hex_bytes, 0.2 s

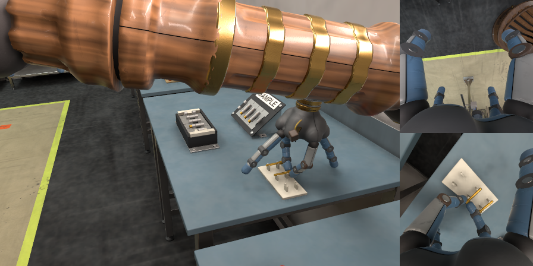R 231 488 714, -13 99 -3, -27 0 96, 4, tips 0 -12 178, 136 0 165, 0 12 178, -136 0 166. L -558 263 1081, 0 100 0, 80 0 -60, 195, tips 0 110 179, 110 0 179, 0 -110 179, -110 0 179. Base. Camera 521, -2 46 89, 100 4 0

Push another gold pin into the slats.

8108087AC800800800FFF8008008007C980081C800800800844800825800800800800800800000800800800800800800800800800800800800800800800
